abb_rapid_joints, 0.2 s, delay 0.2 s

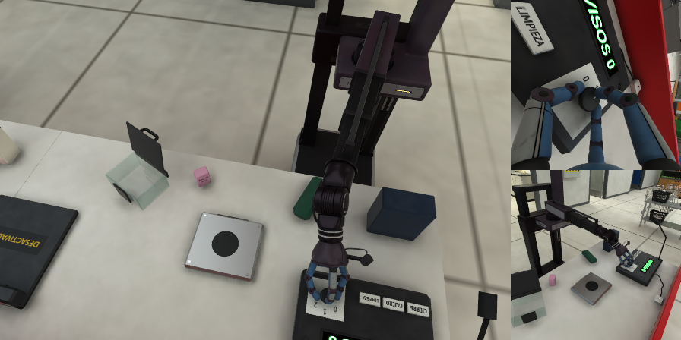R joints 9 158 144 22 -45 30, 965 -79 80, 74 15 -65, 50 -78 38, 25, tips 0 -28 146, 6 3 145, -23 14 146. Torso joints 660. Camera 1215 -217 952, -56 -12 -82, -21 98 0
MoveAbsJ [9.1,158.4,143.7,22.5,-44.8,29.6], vmax, fine, tool0;
g_MoveTo 25.2;
Set_thumb [0.0,-27.9,146.3];
Set_index [5.8,3.3,145.5];
Set_middle [-23.2,14.2,146.4];
Set_torso [660.1];

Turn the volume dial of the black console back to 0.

MoveAbsJ [13.5,178.4,163.8,40.6,-59.1,0.8], vmax, fine, tool0;
g_MoveTo 10.1;
Set_thumb [0.0,-19.3,143.4];
Set_index [-1.9,-1.7,140.7];
Set_middle [-13.2,6.2,141.4];
